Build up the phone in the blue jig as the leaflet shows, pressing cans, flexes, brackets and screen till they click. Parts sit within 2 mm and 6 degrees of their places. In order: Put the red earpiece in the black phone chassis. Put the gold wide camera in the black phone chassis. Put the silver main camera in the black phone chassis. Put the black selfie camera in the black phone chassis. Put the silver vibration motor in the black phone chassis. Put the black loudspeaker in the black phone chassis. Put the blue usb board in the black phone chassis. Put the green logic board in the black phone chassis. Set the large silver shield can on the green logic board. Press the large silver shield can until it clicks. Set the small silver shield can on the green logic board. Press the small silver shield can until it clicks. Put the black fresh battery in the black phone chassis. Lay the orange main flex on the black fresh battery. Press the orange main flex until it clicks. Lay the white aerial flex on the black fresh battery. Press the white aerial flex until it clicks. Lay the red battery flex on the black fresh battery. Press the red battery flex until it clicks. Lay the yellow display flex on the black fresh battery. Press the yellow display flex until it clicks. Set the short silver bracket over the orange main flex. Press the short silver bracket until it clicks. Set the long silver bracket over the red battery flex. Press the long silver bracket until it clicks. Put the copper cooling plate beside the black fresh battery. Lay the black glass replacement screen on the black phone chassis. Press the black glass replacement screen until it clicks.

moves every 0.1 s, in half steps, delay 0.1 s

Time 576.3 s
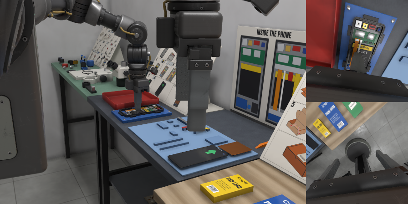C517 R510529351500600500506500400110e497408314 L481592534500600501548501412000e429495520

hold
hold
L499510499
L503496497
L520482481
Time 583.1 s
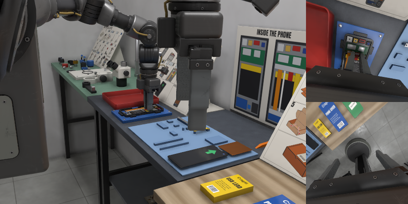C517 R511529351500600500506500400110e497408314 L491592535500600500548500412015e439495518

L506490500
L507494501
hold
hold
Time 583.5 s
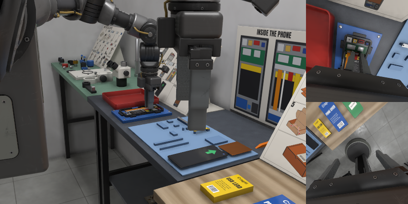C517 R511529351500600500506500400110e497408314 L492590535500600500548500412015e440495518

L500500500
L500500500500500500485
hold
hold
hold
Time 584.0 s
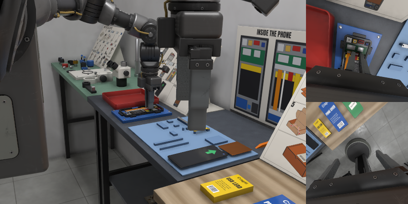C517 R511529351500600500506500400110e497408314 L492591535500600500548500412000e440495518

L500504500
L500510500
L500514500
L500516500
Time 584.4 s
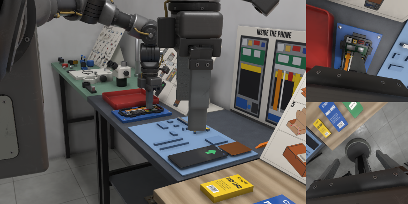C517 R511529351500600500506500400110e497408314 L492592535500600500548500412000e440495518

L499520499
L499526499
L499528499
hold
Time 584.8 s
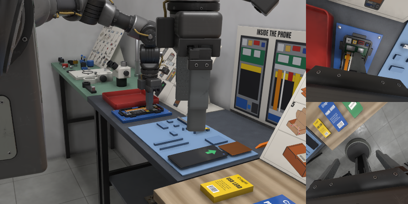C517 R510529351500600500506500400110e497408315 L492592535500600501548501413000e441496518

hold
hold
hold
hold
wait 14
